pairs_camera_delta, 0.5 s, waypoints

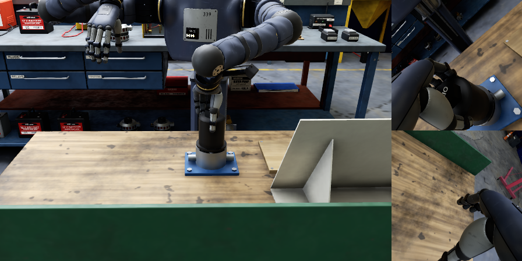R -243 -222 1064, -1 90 43, -21 42 -88, 96, tips 15 -12 123, 21 106 124, 4 106 125, -13 107 122, -28 104 102. L 47 -26 1005, -1 90 44, -6 44 -90, 65, tips 15 -7 125, 22 -87 126, 4 -87 126, -13 -81 122, -28 -83 109. Camera 551, 1 -90 -43

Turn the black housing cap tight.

R: position x=+0 y=-1 z=+1 | L: position x=+0 y=-1 z=+2 rotation rx=+0.0 ry=-29.9 rz=-14.8 grip=+18 thumb thumb_x=+1 thumb_y=+10 thumb_z=+0 index index_x=-1 index_y=-8 index_z=+0 middle middle_x=+0 middle_y=-8 middle_z=+0 ring ring_x=+0 ring_y=-14 ring_z=+0 little little_x=+0 little_y=-13 little_z=-2
